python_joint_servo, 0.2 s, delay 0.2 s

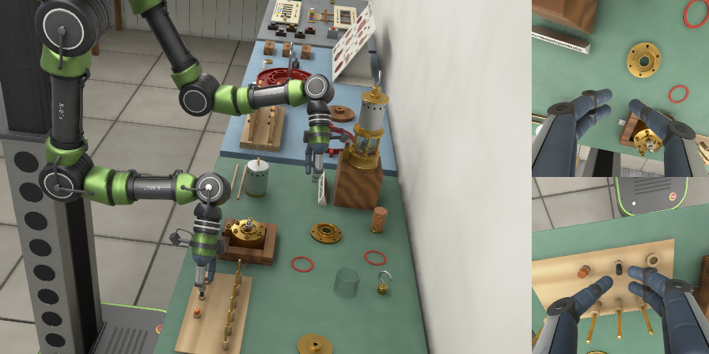R joints 1 -14 112 -38 -98 -93, 366 -289 913, 0 4 -100, 7 100 4, 19, tips 0 -18 145, 12 18 147, -12 17 147. L joints -8 23 86 38 -93 116, 609 80 1022, 0 0 -100, 19 -98 0, 22, tips 0 20 145, 12 -19 147, -12 -19 146. Torso joints 759. Base. Camera 532 -1344 1901, -3 84 -54, 99 9 8
right.servo_j([0.023, -0.248, 1.962, -0.666, -1.712, -1.627])
right.gripper.move(0.019)
right.move_thumb(0.000, -0.018, 0.145)
right.move_index(0.012, 0.018, 0.147)
right.move_middle(-0.012, 0.017, 0.147)
left.servo_j([-0.137, 0.404, 1.497, 0.657, -1.618, 2.029])
left.gripper.move(0.022)
left.move_thumb(0.000, 0.020, 0.145)
left.move_index(0.012, -0.019, 0.147)
left.move_middle(-0.012, -0.019, 0.146)
torso.move(0.759)
base.move(0.000, 0.000, 0.000)

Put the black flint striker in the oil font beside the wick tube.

right.servo_j([0.020, -0.247, 1.891, -0.671, -1.654, -1.578])
right.gripper.move(0.018)
right.move_middle(-0.012, 0.017, 0.146)
left.gripper.move(0.074)
left.move_thumb(0.000, 0.047, 0.145)
left.move_index(0.012, -0.045, 0.146)
left.move_middle(-0.012, -0.045, 0.146)
